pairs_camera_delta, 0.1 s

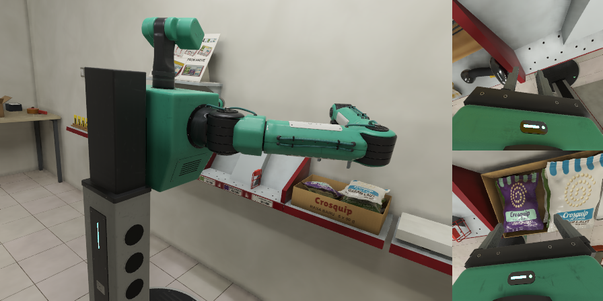R 451 47 1154, -2 94 34, 80 22 -56, 110. L -61 -43 1491, -8 96 25, 35 27 -90, 38. Base. Camera 496, 8 -96 -26

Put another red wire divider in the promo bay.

R: position x=+0 y=+0 z=+0 | L: position x=-40 y=-15 z=+36 rotation rx=-0.5 ry=+5.8 rz=+1.6 | base forward=+0 left=+0 turn_left=+0.0
